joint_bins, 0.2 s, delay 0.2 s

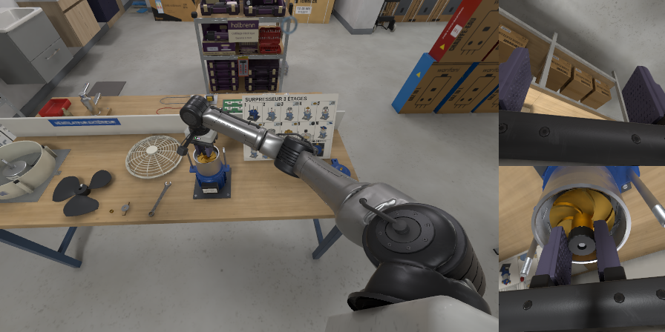R joints 45 43 -28 74 51 -104 86, 582 -454 223, 0 1 -100, 98 22 0, 26. L joints 125 30 -109 76 -60 95 9, 580 194 589, 1 -2 -100, -56 -83 1, 94. Torso joints 462. Base. Head -62 52. Camera 195 -66 804, 29 -54 -79, -88 -47 0

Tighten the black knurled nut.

124 119 145 128 112 121 207 1 128 128 128 128 128 128 128 255 128 128 128 128 128 128
